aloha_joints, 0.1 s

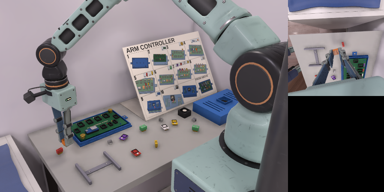R joints 2 57 36 89 -43 48 -51, 543 211 79, 1 0 -100, 98 22 1, 21. Torso joints 407. Base. Camera -210 449 598, 72 -52 -45, -59 -81 -1
[0.030, 0.997, 0.632, 1.557, -0.746, 0.831, -0.892, 0.15, 0.407, 0.000, 0.000, 0.000]

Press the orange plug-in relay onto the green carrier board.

[0.011, 0.970, 0.553, 1.553, -0.660, 0.804, -0.619, 0.00, 0.407, 0.000, 0.000, 0.000]
